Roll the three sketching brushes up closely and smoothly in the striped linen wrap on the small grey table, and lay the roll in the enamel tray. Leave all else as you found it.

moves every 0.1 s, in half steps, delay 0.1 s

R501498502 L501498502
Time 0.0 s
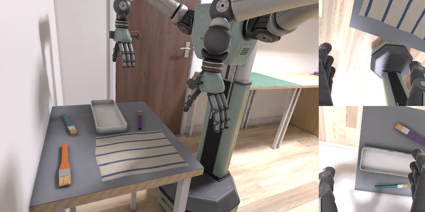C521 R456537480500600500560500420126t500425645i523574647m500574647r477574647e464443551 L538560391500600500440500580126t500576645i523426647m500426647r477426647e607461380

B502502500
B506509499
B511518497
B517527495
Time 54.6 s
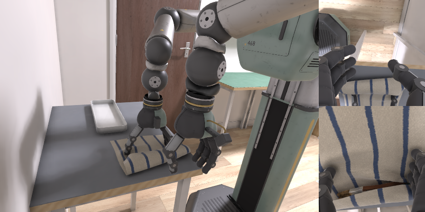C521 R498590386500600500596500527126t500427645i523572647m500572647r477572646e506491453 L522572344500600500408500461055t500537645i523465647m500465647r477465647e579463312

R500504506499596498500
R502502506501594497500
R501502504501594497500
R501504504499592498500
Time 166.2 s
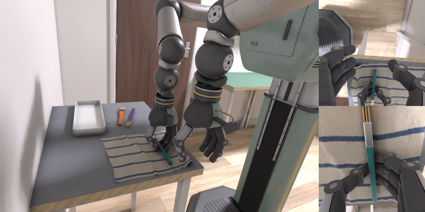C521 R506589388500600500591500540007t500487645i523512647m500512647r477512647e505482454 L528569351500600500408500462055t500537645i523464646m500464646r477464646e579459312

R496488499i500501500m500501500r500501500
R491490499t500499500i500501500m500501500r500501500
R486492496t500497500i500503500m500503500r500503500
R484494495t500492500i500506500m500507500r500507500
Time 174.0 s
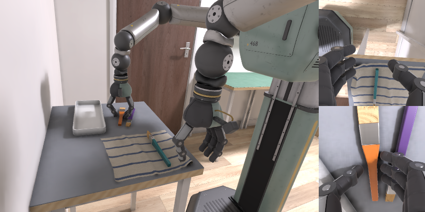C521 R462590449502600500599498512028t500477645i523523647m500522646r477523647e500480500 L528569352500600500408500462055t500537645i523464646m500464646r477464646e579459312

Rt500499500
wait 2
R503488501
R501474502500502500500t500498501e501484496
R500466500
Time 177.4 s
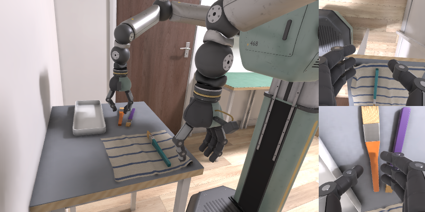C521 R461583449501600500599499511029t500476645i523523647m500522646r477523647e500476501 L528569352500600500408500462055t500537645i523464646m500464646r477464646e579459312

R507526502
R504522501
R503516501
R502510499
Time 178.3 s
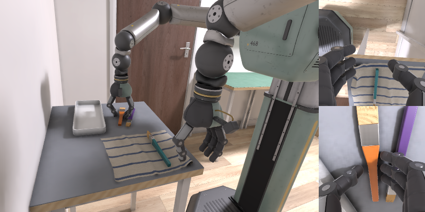C521 R462590449501600500599499511028t500476645i523523647m500522646r477523647e500480500 L528569352500600500408500462055t500537645i523464646m500464646r477464646e579459312

R498466501
R498468501e501478496
R500480500
hold
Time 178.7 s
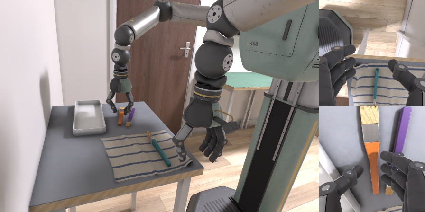C521 R462584449501600500599499511029t500476645i523523647m500522646r477523647e500476501 L528569352500600500408500462055t500537645i523464646m500464646r477464646e579459312

hold
hold
hold
R504510501
R507522502
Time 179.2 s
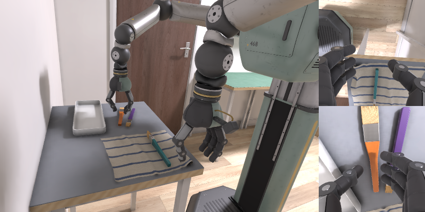C521 R462584449501600500599499511029t500476645i523523647m500522646r477523647e500475501 L528569352500600500408500462055t500537645i523464646m500464646r477464646e579459312

R507524502
R504522501
R502516499
R502510499
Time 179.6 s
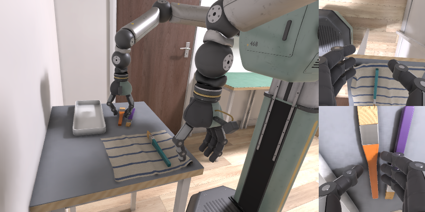C521 R462589449501600500599499511029t500476645i523523647m500522646r477523647e500478500 L528569352500600500408500462055t500537645i523464646m500464646r477464646e579459312

R502504499
hold
hold
R503502501
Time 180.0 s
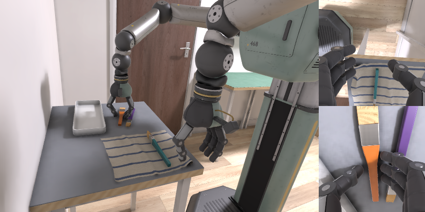C521 R462590449501600500599499511028t500476645i523523647m500522646r477523647e500479500 L528569352500600500408500462055t500537645i523464646m500464646r477464646e579459312

R503500501
R501488502
R500474500t500499501
R499466498
R502468499
R502478499
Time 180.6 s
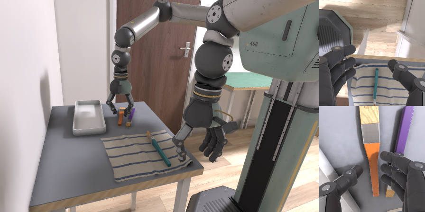C521 R462586449501600500599499511029t500475645i523523647m500522646r477523647e500477501 L528569352500600500408500462055t500537645i523464646m500464646r477464646e579459312

hold
hold
R501500502t500501499
R503502501
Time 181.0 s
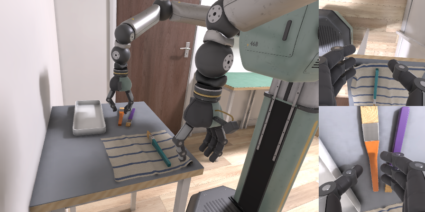C521 R462583449501600500599499511030t500475645i523523647m500522646r477523647e500476501 L528569351500600500408500462055t500537645i523464646m500464646r477464646e579459312

R505510503
R505520503
R503524503
R503522501
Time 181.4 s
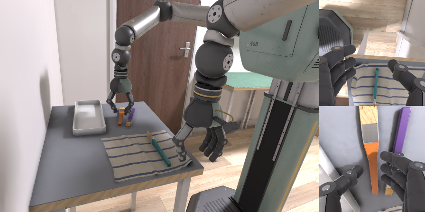C521 R462586449501600500599499511028t500476645i523523647m500522646r477523647e500477501 L528569352500600500408500462055t500537645i523464646m500464646r477464646e579459312

R504518499
R502510499500498500500
R502504499
Rt500499501
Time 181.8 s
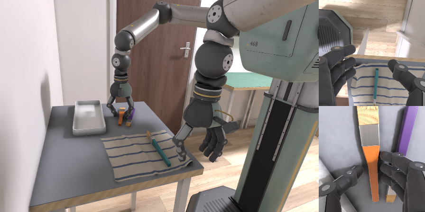C521 R462590449501600500599499511028t500477644i523523647m500522646r477523647e500479500 L528569352500600500408500462055t500537645i523464646m500464646r477464646e579459312

hold
hold
R503502501t500502500i500496500m500497500r500497500
R503502503t500504500i500495500m500496500r500495500
Ri500495500m500496500r500495500
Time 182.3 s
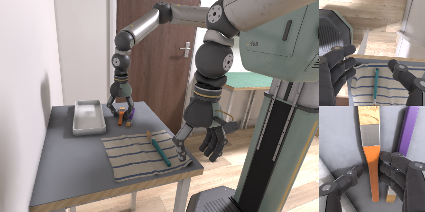C521 R462590449501600500599499512026t500477644i523521647m500521646r477521647e500479500 L528569352500600500408500462055t500537645i523464646m500464646r477464646e579459312

Rt500504500i500495500m500496500r500495500
Rt500504500i500495500m500496500r500495500
Rt500504500i500495500m500496500r500495500
Rt500504500i500495500m500496500r500495500
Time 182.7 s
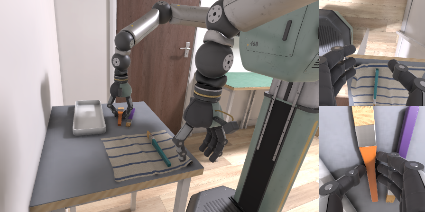C521 R462590449501600500599499512018t500481644i523516647m500516646r477515647e500479500 L528569352500600500408500462055t500537645i523464646m500464646r477464646e579459312

Rt500499500i500495500m500496500r500495500
Ri500500499m500496500r500500499
Rm500496500r500501499
R501502502m500496500
Rt500502500i500498500m500499500r500498500
Rt500505499i500496500m500498499r500496500
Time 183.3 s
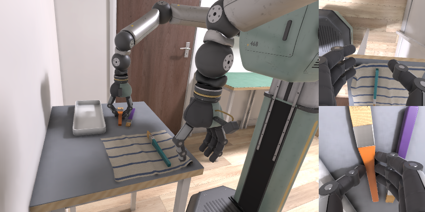C521 R462590449501600500599499512013t500481644i523514646m500512647r477514646e500479500 L528569351500600500408500462055t500537645i523464646m500464646r477464646e579459312

Rt500509497i500494499m500496498r500494499
hold
Rt500509497m500495498r500495498
Ri500495498
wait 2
R507478502500498500500
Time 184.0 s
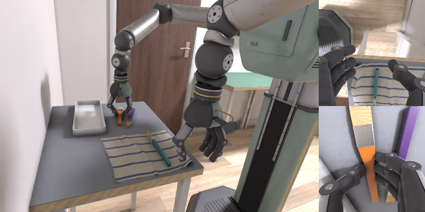C521 R462590449501600500599499512012t500482644i523513646m500511646r477512646e500479500 L528569351500600500408500462055t500537645i523464646m500464646r477464646e579459312

R512456498500494500500
R528442481500492500500
R549444462500494500500
R562462443500494500500e499476475
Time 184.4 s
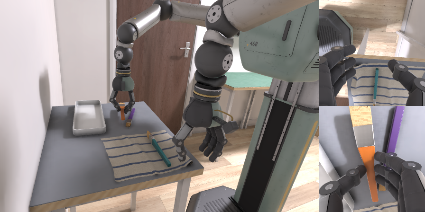C521 R466581447501600500599499516012t500482644i523513646m500511646r477512646e501475502 L528569352500600500408500462055t500537645i523464646m500464646r477464646e579459312

R569484433500492500500e495488458
R574498427500492500500e494496447
R572498428500494500500e494506447
R574498429500492500500e496506440
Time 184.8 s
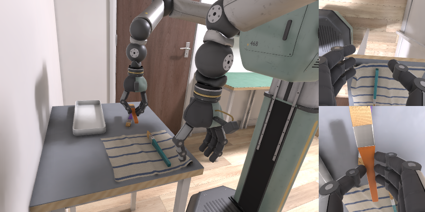C521 R481578432501600500598499521012t500482644i523513646m500511646r477512646e500472496 L528569351500600500408500462055t500537645i523464646m500464646r477464646e579459312

R572498429500492500500
R572498428500492500500
R572498429500494500500
R572498429498494501500
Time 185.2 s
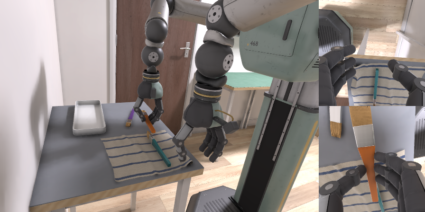C521 R496578415500600500596499527012t500482644i523513646m500511646r477512646e500473483 L528569351500600500408500462055t500537645i523464646m500464646r477464646e579459312

R572500429498492501500
R572504429500492500500
R568512435500492500500e518510421
R552524451498494501500
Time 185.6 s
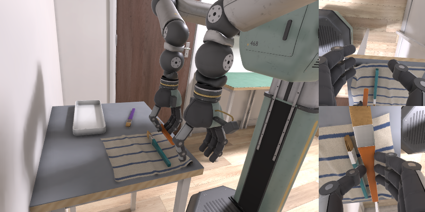C521 R511579400500600500595500532012t500482644i523513646m500511646r477512646e501475467 L528569351500600500408500462055t500537645i523464646m500464646r477464646e579459312

R534530468498494501500
R517522486
hold
hold
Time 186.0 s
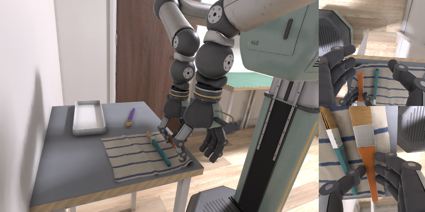C521 R517584393500600500594500535012t500482644i523513646m500511646r477512646e504478457 L528569351500600500408500462055t500537645i523464646m500464646r477464646e579458312

hold
hold
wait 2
R499498504
hold
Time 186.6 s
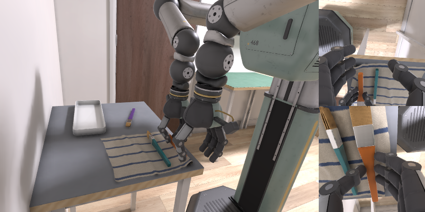C521 R517584393500600500594500535012t500482644i523513646m500511646r477512646e504478457 L528569351500600500408500462055t500537645i523464646m500464646r477464646e579458312

hold
hold
R503512501
R503526503
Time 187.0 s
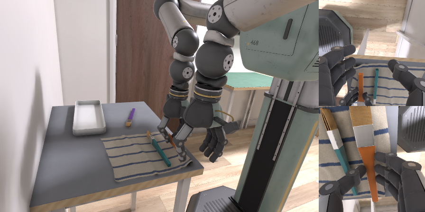C521 R517584393500600499594500535012t500482644i523513646m500511646r477512646e504478458 L528569351500600500408500462055t500537645i523464646m500464646r477464646e579458312

R503526503
R501518502t500506498m500497499r500496499
Rt500502500i500499500m500499500r500499500
Rt500499500i500501500m500501500r500501500
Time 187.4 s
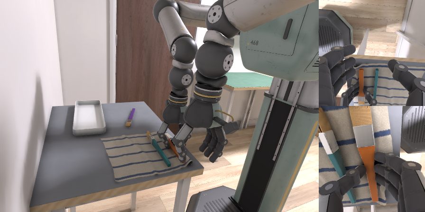C521 R517589394500600500594500535012t500481644i523513646m500511646r477512647e504481457 L528569351500600500408500462055t500537645i523464646m500464646r477464646e579458312

R503496501
Ri500501500m500501500r500501500
Rt500499500i500501500m500501500r500501500
Rt500497500i500503500m500503500r500503500
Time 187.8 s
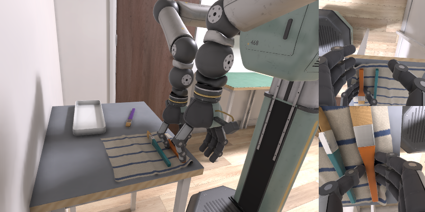C521 R517589394500600500594500535015t500480645i523514647m500512647r477513647e504482457 L528569351500600500408500462055t500537645i523464646m500464646r477464646e579458312

Rt500493500i500508500m500509500r500508500
Rt500495500i500508500m500509500r500509500
Rt500497500m500507500
Rt500500501m500504500
